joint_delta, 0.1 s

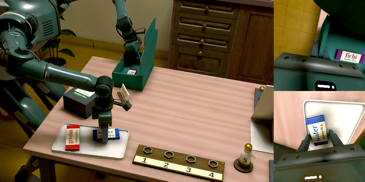R joints 108 63 -121 73 -77 78 -12, 496 -482 23, 0 0 -100, 32 -95 0, 63. L joints 96 28 -105 99 -112 68 74, 540 80 25, 43 -3 -90, -7 -100 0, 9. Torso joints 278. Base. Camera 781 -1567 977, -13 82 -56, 98 18 4

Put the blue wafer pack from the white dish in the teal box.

R493496500491501496494499 L496500495505483495512491 B500500500
